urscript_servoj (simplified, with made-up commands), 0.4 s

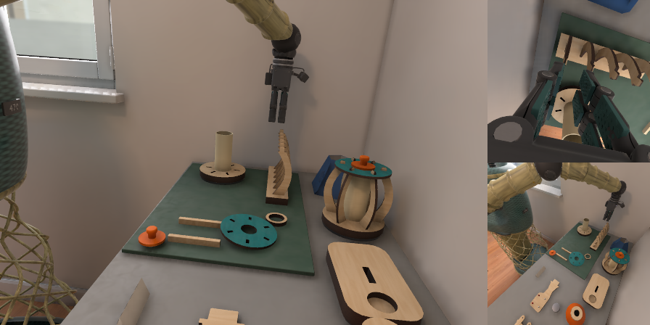R joints 119 -14 44 58 -33 -70 60, 831 266 214, -1 0 -100, -19 -98 0, 24. Torso joints 601. Camera 623 -708 389, 11 94 -32, 99 -9 7
servoj([2.0813, -0.2515, 0.7715, 1.0183, -0.5805, -1.2146, 1.0477])
rq_move(201)
set_torso([0.601])

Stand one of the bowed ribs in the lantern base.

servoj([1.9736, -0.2927, 0.7405, 0.8752, -0.6073, -1.2263, 1.0051])
